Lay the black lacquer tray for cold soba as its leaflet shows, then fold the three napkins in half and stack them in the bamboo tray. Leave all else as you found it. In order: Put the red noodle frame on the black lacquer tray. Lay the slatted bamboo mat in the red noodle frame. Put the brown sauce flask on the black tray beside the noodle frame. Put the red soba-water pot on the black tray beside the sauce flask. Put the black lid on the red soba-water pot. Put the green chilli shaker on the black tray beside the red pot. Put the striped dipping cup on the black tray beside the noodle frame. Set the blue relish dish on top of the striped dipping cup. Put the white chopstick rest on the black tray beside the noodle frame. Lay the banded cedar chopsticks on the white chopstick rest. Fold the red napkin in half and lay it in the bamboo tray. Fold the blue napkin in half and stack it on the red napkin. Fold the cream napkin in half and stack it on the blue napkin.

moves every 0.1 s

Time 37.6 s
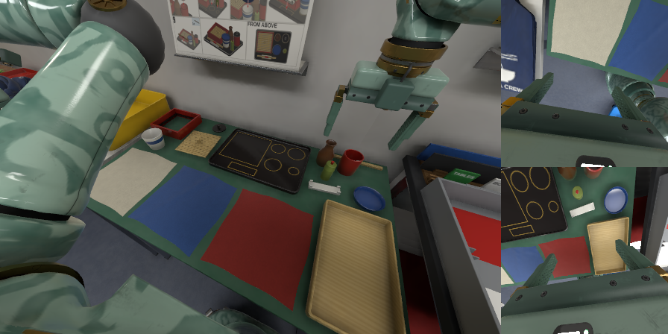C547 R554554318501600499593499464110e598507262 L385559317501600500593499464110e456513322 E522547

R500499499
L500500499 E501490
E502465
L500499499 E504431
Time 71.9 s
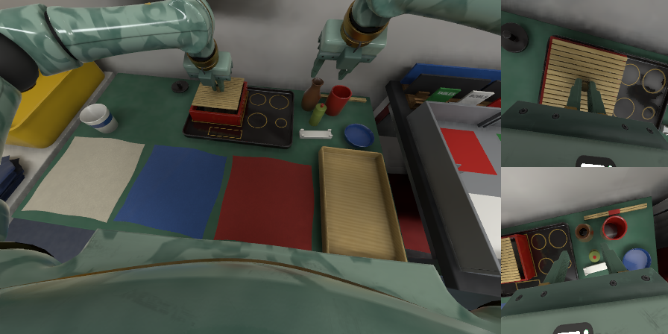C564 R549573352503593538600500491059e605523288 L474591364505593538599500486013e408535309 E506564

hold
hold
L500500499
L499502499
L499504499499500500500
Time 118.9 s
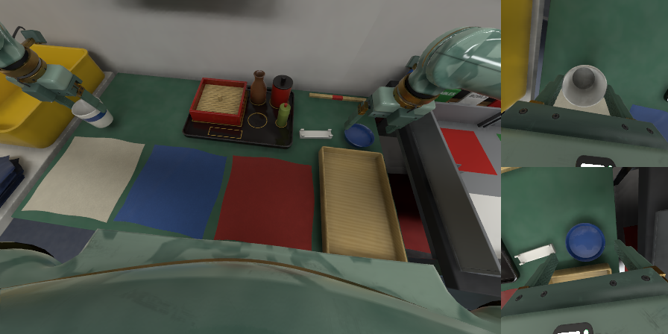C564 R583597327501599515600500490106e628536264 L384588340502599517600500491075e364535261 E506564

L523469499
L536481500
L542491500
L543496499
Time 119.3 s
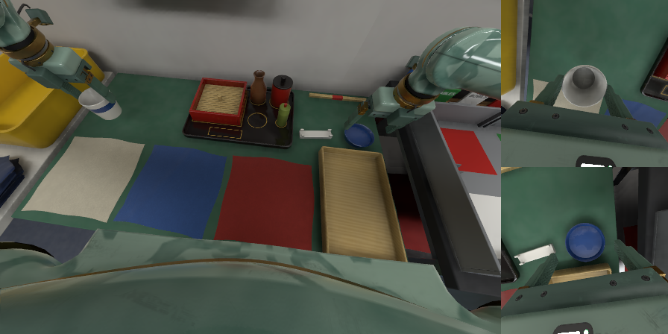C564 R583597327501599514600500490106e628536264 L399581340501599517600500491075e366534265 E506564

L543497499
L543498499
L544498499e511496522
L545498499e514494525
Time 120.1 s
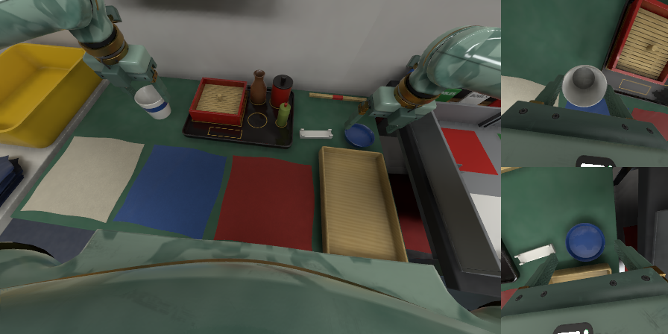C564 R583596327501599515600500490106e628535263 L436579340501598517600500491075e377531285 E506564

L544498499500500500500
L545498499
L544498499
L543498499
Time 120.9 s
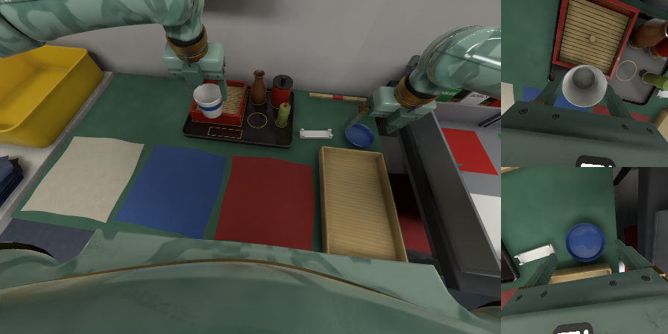C564 R583596327501599514600500490106e628535263 L474579341501599517600500491075e403527306 E506564

L542499505
L542499506
L542499507
L543501507
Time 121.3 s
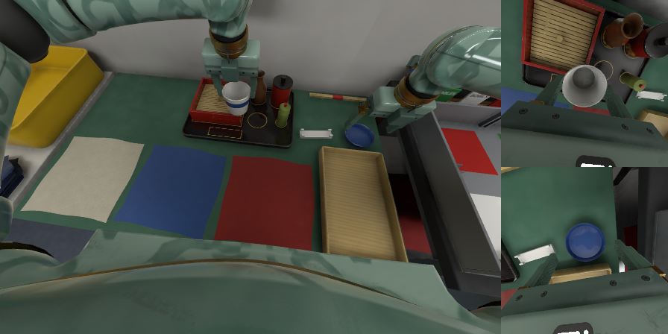C564 R583596327501599514600500490106e628535263 L492579344501599516600500491075e420526313 E506564

L540506506
L535513506
L522522505
L510527502
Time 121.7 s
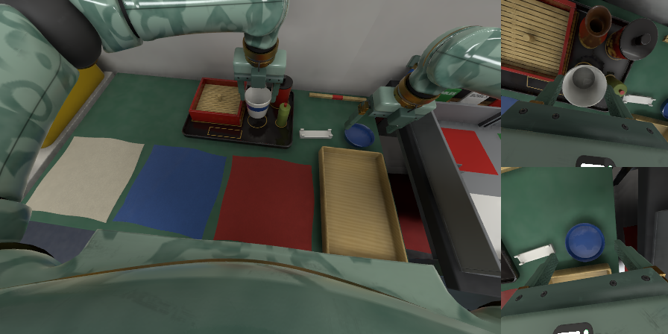C564 R582596327501599514600500490106e628535263 L505587346501599517600500491075e434529315 E506564

L502522501
L500514500501500500500
L499506500
hold
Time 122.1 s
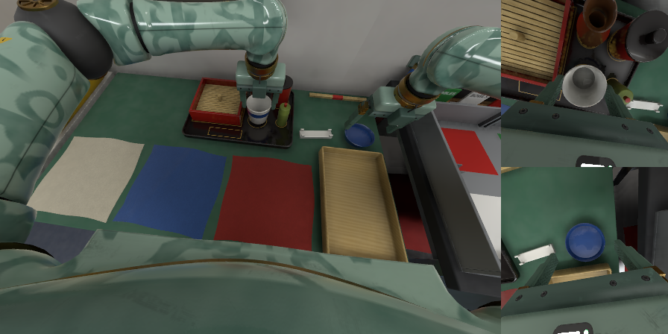C564 R583596327501599515600500490106e628535263 L505592346501598518600500491075e435534315 E506564

hold
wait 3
L499499499
hold
hold
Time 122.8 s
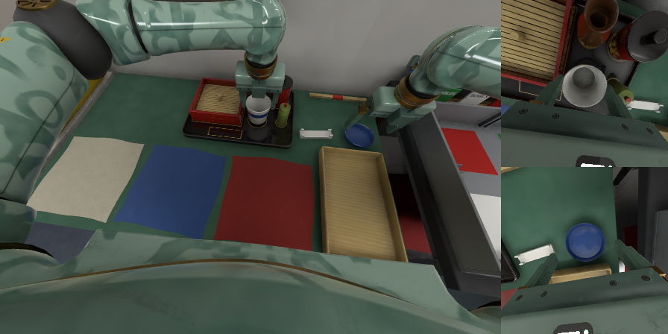C564 R583596327501599514600500490106e628535263 L505592346501598517600500491075e435534315 E506564

hold
L500500499
L499502499e499506499
L499503499
L499503500
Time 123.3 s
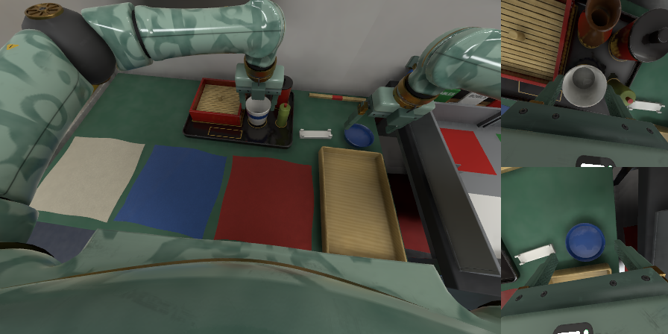C564 R583597327501599515600500490106e628536264 L505594346502598517600500491075e435536315 E506564

L500503500
L500503499
L500502499
L500502499
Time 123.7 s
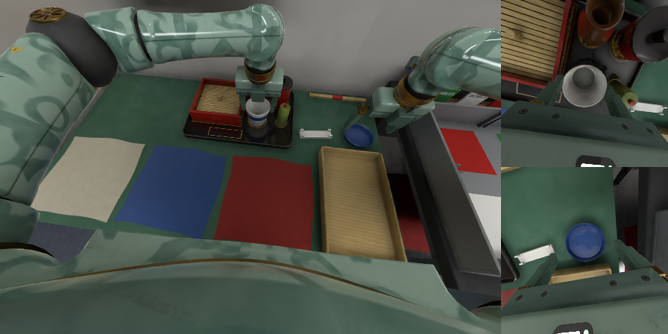C564 R583597327501599514600500490106e628536264 L505595346501598517600500491075e435537315 E506564

hold
L500499499
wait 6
L500500500500500500510
L500500500500500500505
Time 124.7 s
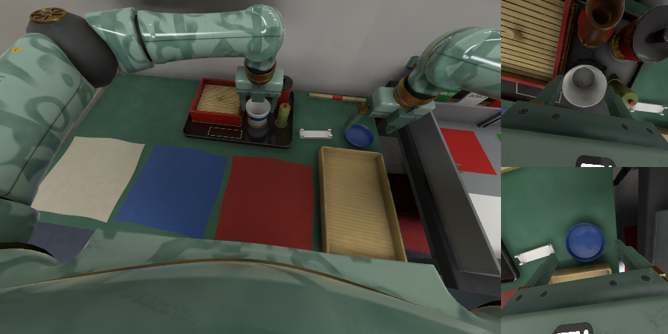C564 R583597327501599515600500490106e628536264 L505595346501598517600500491085e435537315 E506564

L500500499
hold
L499500499500500500505
hold
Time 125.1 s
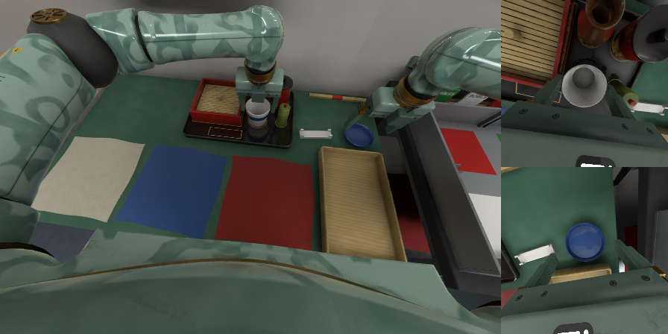C564 R583597327501599515600500490106e628536264 L505596346501598517600500491082e435537315 E506564

hold
L500499500
hold
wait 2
R500500500 L500492498
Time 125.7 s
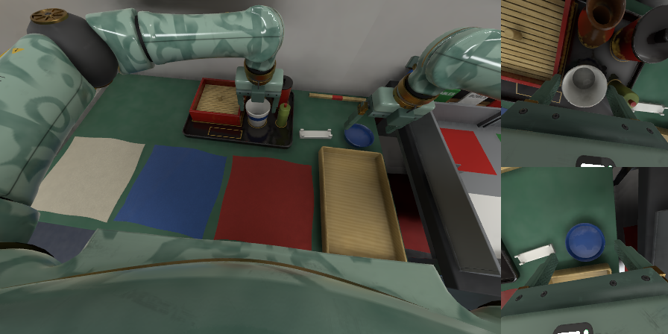C564 R583597327501599515600500490106e628536264 L505595346501599517600500491085e435537315 E506564

R500501500 L499483496
R500503499 L495472494
R500504500 L489466491500500500496
R500504500 L478472489
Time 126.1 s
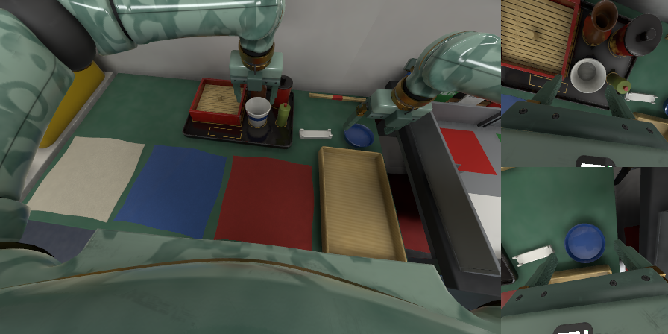C564 R583598328501599514600500490106e627536264 L501583343502598518600500491081e432530315 E506564

R499504500 L466482487499500500497
R499504500 L459489486
R500504500 L457491486499500500497
R500505500 L457492486
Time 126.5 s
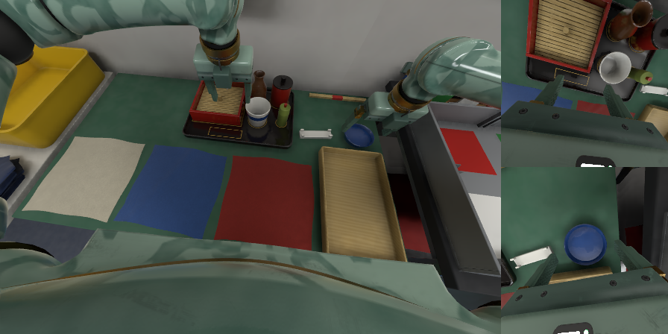C564 R583601328501599514600500490106e627537264 L485579338502598517600499491075e415526311 E506564

R500505500 L458492487500500501496
R500504500499499500500 L458492487
R500504500499499500497 L457492486
R500504500 L456494487498500500500
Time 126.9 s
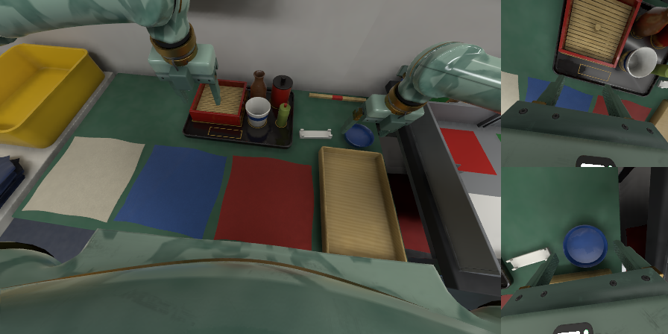C564 R583603328501599513600500491103e627538265 L467575332502598518600500491071e398524303 E506564

R500504500 L456496487498500500496
R500504500 L456498487498500501500
R500504500 L456499488497500501500
R500505500 L456500488
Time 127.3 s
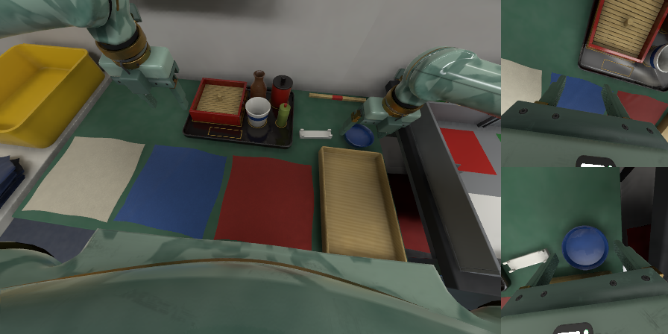C564 R583605328501599513600500491103e627539265 L448574327502599515600499491067e383525291 E506564

R500505500 L456500488497500501496
R500504500 L456500488497500501500
R500504500 L456500489
R500504500 L456500488498500500500
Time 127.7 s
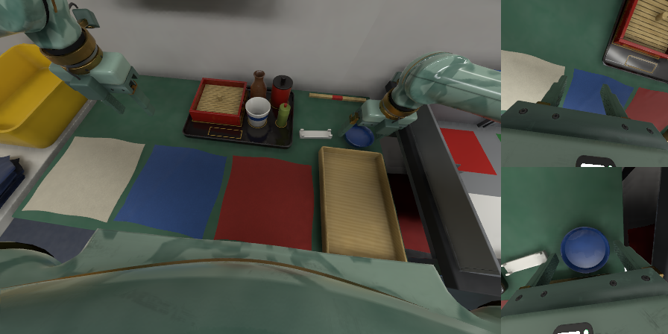C564 R583607328501599513600500491103e627540265 L429575323502599512600500490063e371528276 E506564

R500504500 L457500488497500500497
R500504500 L462500490
R500504500 L468500492498500501500
R500502500 L477500494
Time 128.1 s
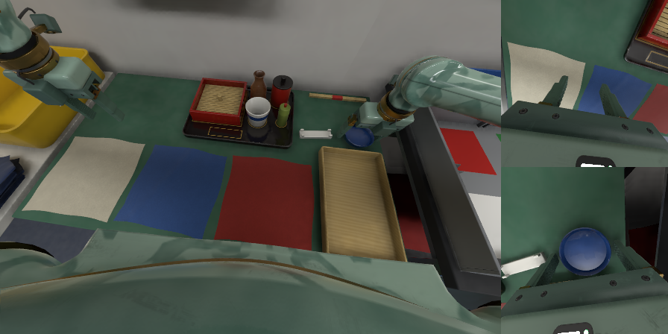C564 R583609329501599513600500491103e626541265 L414575319502600509600499490060e365530262 E506564

R500501500 L486500496
L494500498
hold
hold
R500499499500500500496
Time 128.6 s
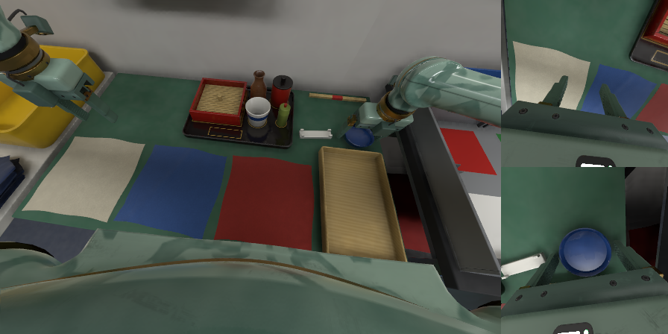C564 R583609329501599514600500491103e626541266 L412575318501600509600500490060e364531259 E506564

hold
R500499500500500500496
R500500500
R500500500500500500496
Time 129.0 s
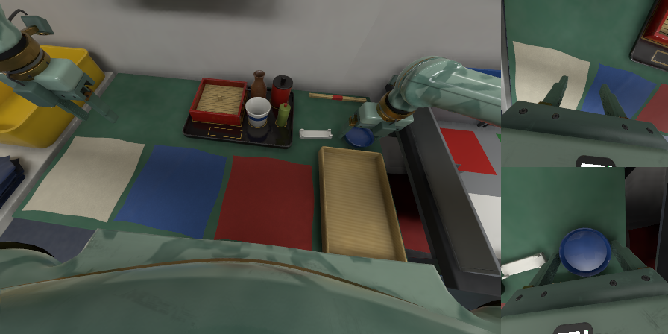C564 R583609329501599513600500491095e626541266 L412575318501600509600500490060e364531259 E506564

hold
R500499499500500500496
hold
R500499500501500500496
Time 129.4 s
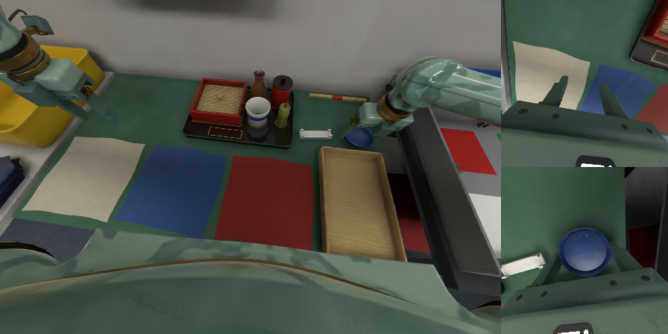C564 R583609329501599513600500491087e626541265 L412575318501600509600500490060e364531259 E506564

R500500500
R500500499500500500496
hold
R500500500500500500496
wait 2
R499493500
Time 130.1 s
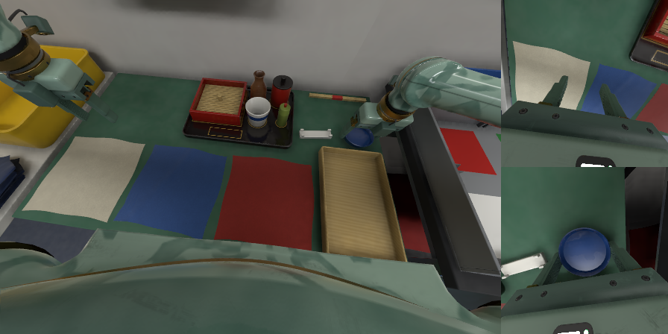C564 R583609329501599514600500491086e626541265 L412575318501600509600500490060e364531259 E506564

R499485500
R498473499
R496464499
R496460500
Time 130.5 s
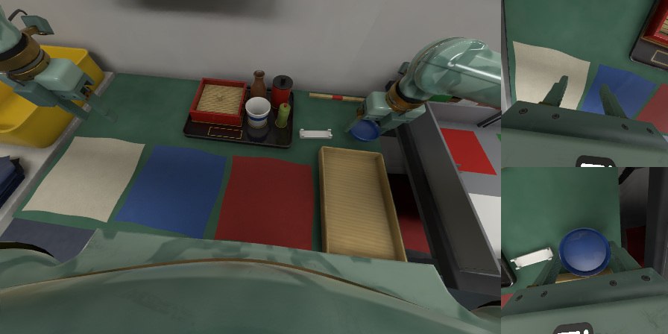C564 R582599329501599514600500491086e627537265 L412575318501600509600500490060e364531259 E506564

R495460500
R488464502499498500500
R479470504499496500500
R470482506500494500500
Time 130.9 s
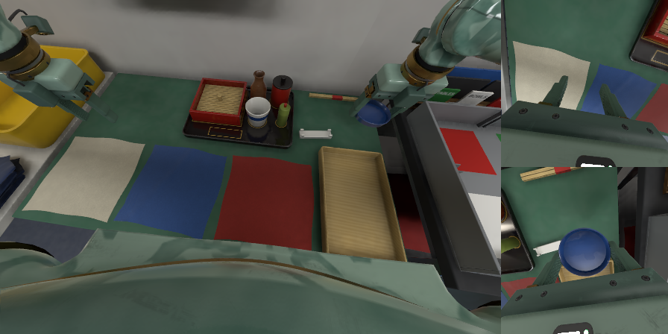C564 R577584330501599514600500494086e625530269 L412575318501600509600500490060e364531259 E506564

R464492507500492500500
R462498508500490500500
R461500509500490500500
R461500508501491500500
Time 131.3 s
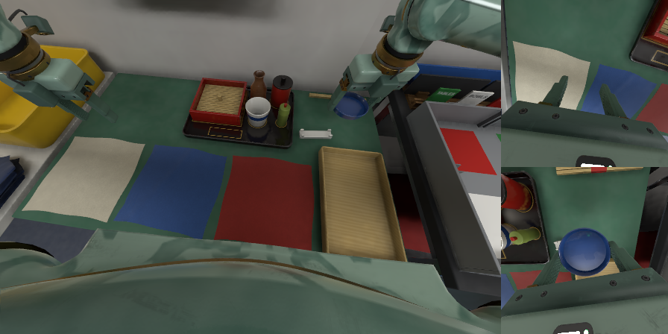C564 R561582333499599513600500507086e616529279 L412575318501600509600500490060e364531259 E506564

R461499508501491500500
R461499508500491501500
R460499508500490501500
R461499508501490500500
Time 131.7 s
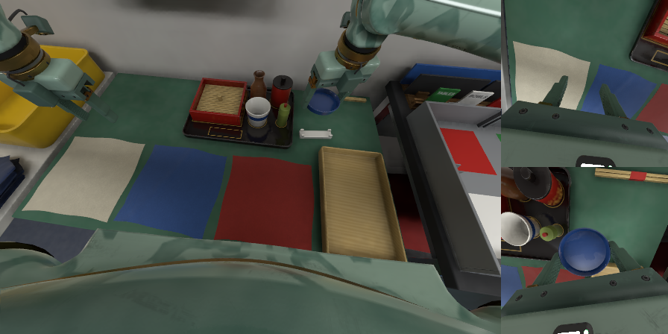C564 R544582337497599513598500521086e605529289 L412575318501600509600500490060e364531259 E506564

R462500508501491500500
R461500508500491500500
R460499508500491501500
R461499508501491501500
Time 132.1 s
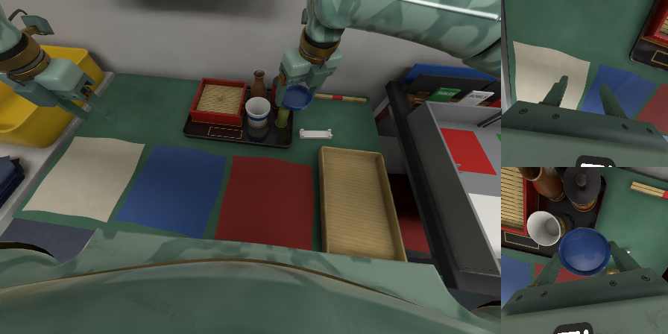C564 R527582341496599512594500534086e591529297 L412575318501600509600500490060e364531259 E506564

R462499508501491500500
R462500508501491500500
R462502508501491501500
R471509507500493501500
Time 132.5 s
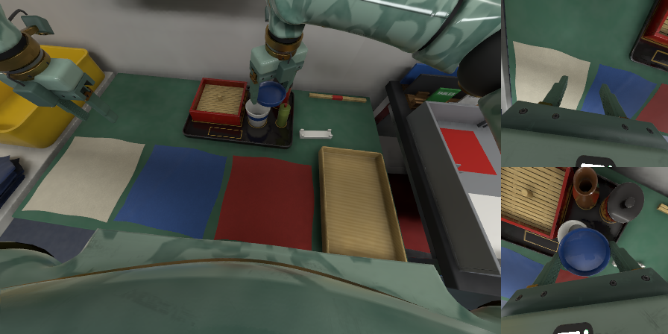C564 R510583344494599512588500547086e577530302 L412575318501600509600500490060e364531259 E506564

R482515505
R491515503
R496510502501500500500
R499505501 L500499499
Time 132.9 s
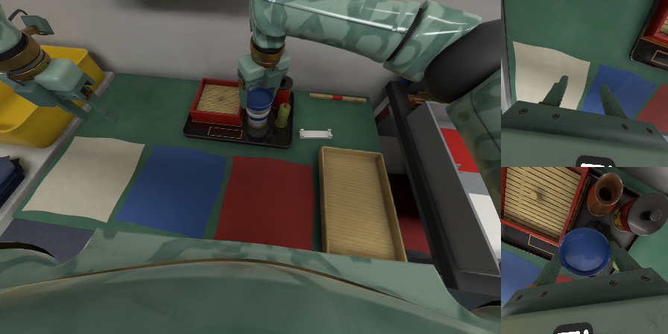C564 R505589346493599511587500549086e571534303 L412575318501600509600500490060e364531259 E506564

hold
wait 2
R500499499
hold
R500502499
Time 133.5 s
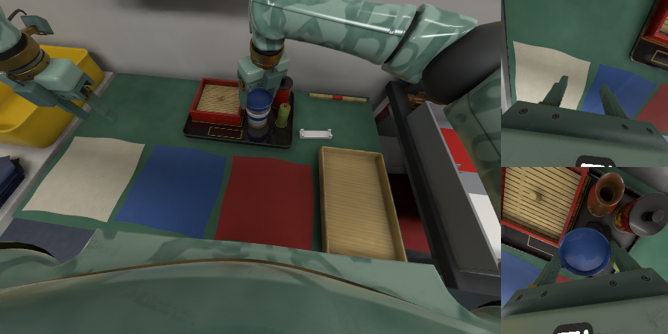C564 R505589346493599512587500549086e571535303 L412575318501600509600500490060e364531259 E506564

R501504499
R501505499
R501504499
R500504499
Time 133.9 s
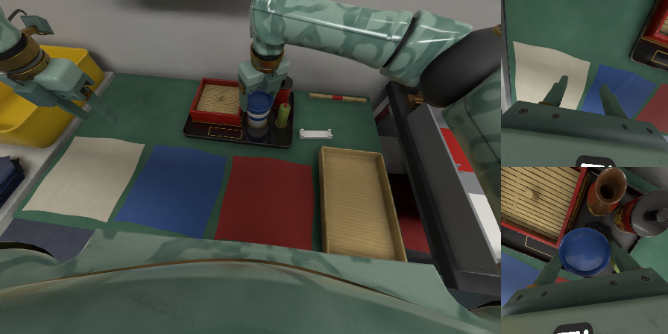C564 R505592346493599512587500549086e571536303 L412575318501600509600500490060e364531259 E506564

R500503500
R500503500
R500502499
R500502499
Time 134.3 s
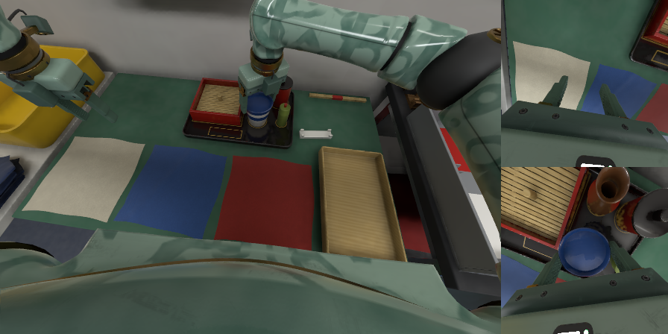C564 R505593346493599512587500549086e571537303 L412575318501600509600500490060e364531259 E506564

hold
R500501500
R500501500
R500502499
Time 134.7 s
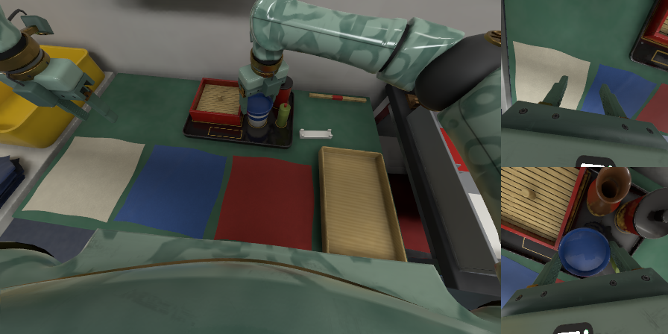C564 R505594346493599512587500549086e571538303 L412575318501600509600500490060e364531259 E506564

R500502499
R500499500
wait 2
R500499499
hold
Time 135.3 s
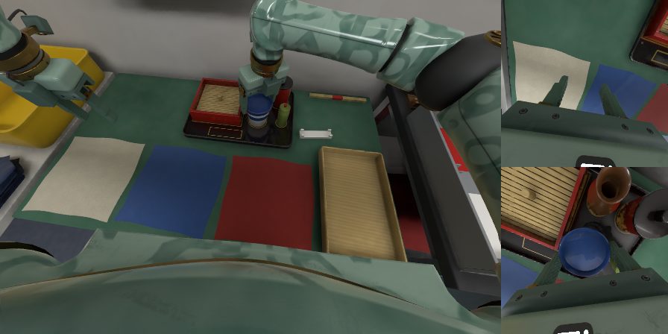C564 R505594346493599512587500549086e571538303 L412575318501600509600500490060e364531259 E506564

hold
hold
R500500499500500500510
R500500499500500500505
hold
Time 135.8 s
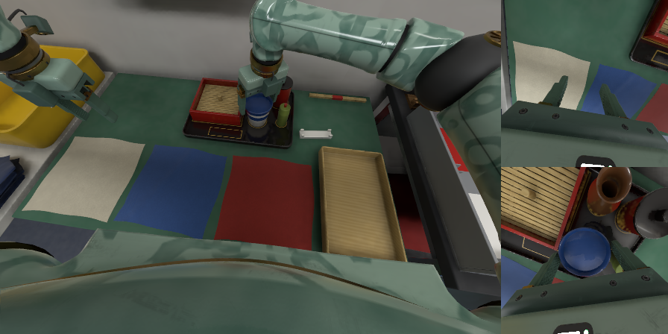C564 R505594346493599512587500549091e571538303 L412575318501600509600500490060e364531259 E506564

hold
R500499499500500500506
hold
hold
R501500500
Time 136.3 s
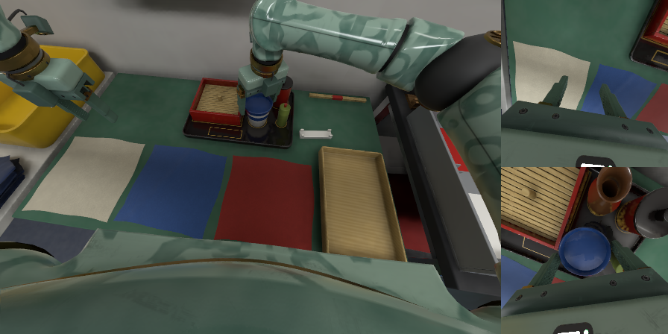C564 R505594346493599512587500549097e571538303 L412575318501600509600500490060e364531259 E506564

hold
hold
hold
R500493499
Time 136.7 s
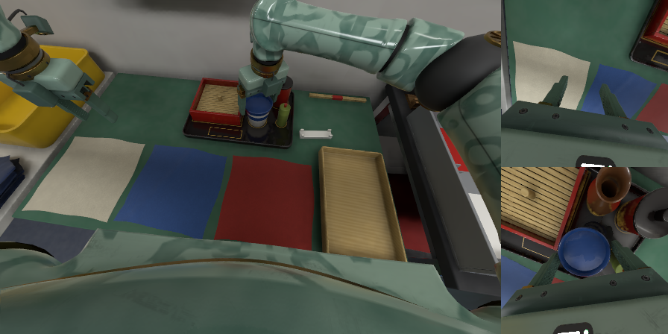C564 R505594346493599512587500549097e571538303 L412575318501600509600500490060e364531259 E506564

R501485497500500500503
R505474495
R511469493500501500500
R521476491500506500500
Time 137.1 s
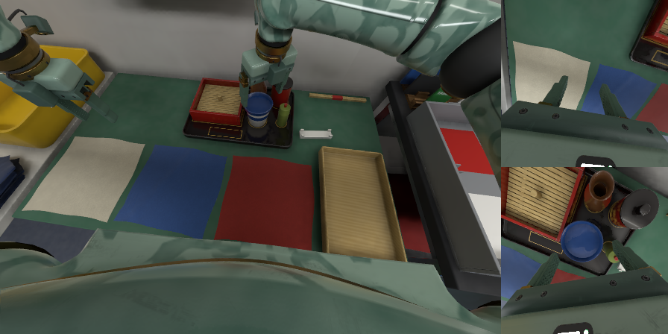C564 R508583344493599512588500548100e574532303 L412575318501600509600500490060e364531259 E506564

R530489489499511499504
R536498488498514499500
R538501487498514500500
R539502487498514500500
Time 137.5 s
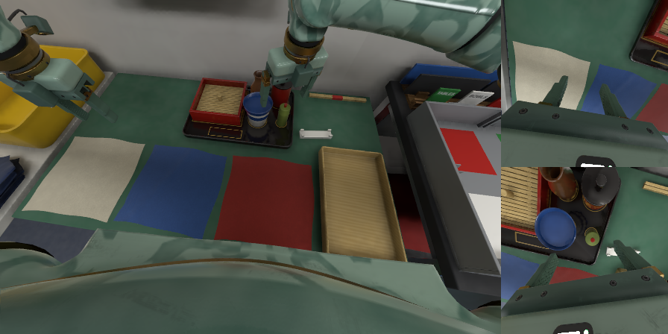C564 R523582339496599512595501530104e587528299 L412575318501600509600500490060e364531259 E506564

R540502487498514500504
R539502487498514499500
R539503487498514499500
R537506488498513499500
